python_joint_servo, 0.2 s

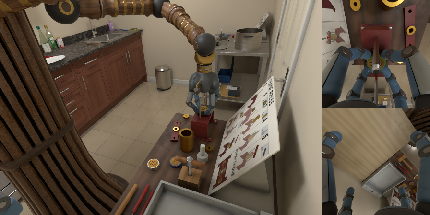R joints -34 99 85 119 79 90 5, 550 -435 368, 0 0 -100, 0 100 0, 195, tips 0 -110 179, 109 0 179, 0 109 179, -109 0 179. L joints 61 85 -107 106 -100 75 -87, 634 353 119, 0 0 -100, -70 -72 0, 41, tips 0 30 177, 30 0 177, 0 -30 177, -31 0 177. Torso joints 431. Camera 809 -354 590, -41 74 -53, 90 43 -10
right.servo_j([-0.594, 1.734, 1.480, 2.073, 1.387, 1.570, 0.084])
right.gripper.move(0.195)
right.move_thumb(0.000, -0.110, 0.179)
right.move_index(0.109, 0.000, 0.179)
right.move_middle(0.000, 0.109, 0.179)
right.move_ring(-0.109, 0.000, 0.179)
left.servo_j([1.072, 1.490, -1.874, 1.858, -1.745, 1.303, -1.518])
left.gripper.move(0.041)
left.move_thumb(0.000, 0.030, 0.177)
left.move_index(0.030, 0.000, 0.177)
left.move_middle(0.000, -0.030, 0.177)
left.move_ring(-0.031, 0.000, 0.177)
torso.move(0.431)

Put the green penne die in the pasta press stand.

left.servo_j([1.071, 1.487, -1.878, 1.856, -1.750, 1.299, -1.517])
left.gripper.move(0.027)
left.move_thumb(0.000, 0.011, 0.167)
left.move_index(0.003, 0.000, 0.162)
left.move_middle(-0.002, -0.003, 0.162)
left.move_ring(-0.003, 0.001, 0.163)
